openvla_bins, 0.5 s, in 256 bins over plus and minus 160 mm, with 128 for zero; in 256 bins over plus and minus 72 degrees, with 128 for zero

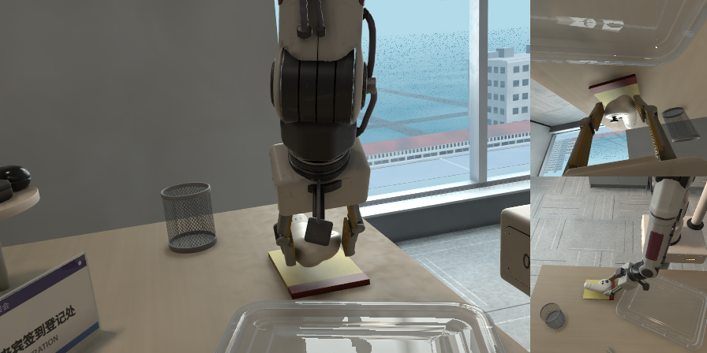R 70 91 690, 8 63 77, -99 16 -3, 65. Camera 325, -10 -96 -25

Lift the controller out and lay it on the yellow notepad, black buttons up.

130 140 130 126 129 129 98
